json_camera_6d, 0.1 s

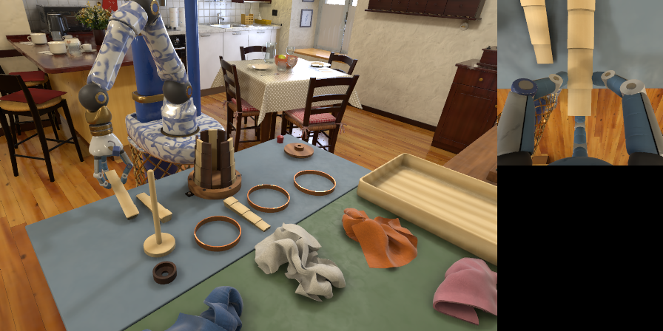R -408 46 959, 6 93 37, -98 13 -16, 55, tips 0 -25 147, 21 12 147, -50 29 147. Base. Camera 598, 4 -87 -49
{"arm": {"position": [-0.408, 0.046, 0.959], "rotation": [0.197, 0.352, -0.915, -0.978, 0.131, -0.161], "gripper": 0.055, "thumb": [0.000, -0.025, 0.147], "index": [0.021, 0.012, 0.147], "middle": [-0.050, 0.029, 0.147]}, "base": [0.000, 0.000, 0.000]}

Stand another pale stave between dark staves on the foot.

{"arm": {"position": [-0.411, 0.033, 0.956], "rotation": [0.192, 0.296, -0.936, -0.975, 0.164, -0.148], "gripper": 0.040, "thumb": [0.000, -0.021, 0.146], "index": [0.016, 0.007, 0.145], "middle": [-0.050, 0.028, 0.147]}, "base": [0.000, 0.000, 0.000]}
